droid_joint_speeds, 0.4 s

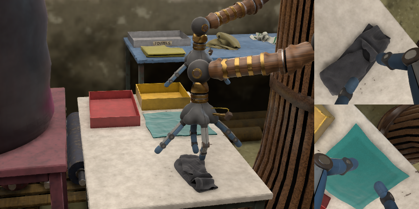R joints -38 -43 23 114 16 -74 -73, 246 -328 162, 0 0 -100, 2 100 0, 49, tips 0 -35 179, 146 0 157, 0 34 178, -146 0 157. L joints -62 -20 33 94 4 -81 -60, 395 221 110, 0 14 -99, -1 99 14, 53, tips 0 37 179, 146 0 157, 0 -36 179, -146 0 158. Torso joints 774. Base. Camera 815 1563 808, -18 -92 -35, -98 19 1

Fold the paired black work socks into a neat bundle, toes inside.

[0.00, 0.00, 0.00, 0.00, 0.00, 0.00, 0.00, 0.75, 0.000, 0.000, 0.000, 0.000, 0.000, 0.000, 0.000, 0.000, 0.000, 0.000, 0.000, 0.000, 0.01, 0.02, -0.02, -0.02, 0.03, 0.03, 0.00, 0.72, 0.000, 0.000, 0.000, 0.000, 0.000, 0.000, 0.000, 0.000, 0.000, 0.000, 0.000, 0.000, 0.000, 0.000, 0.000, 0.000]
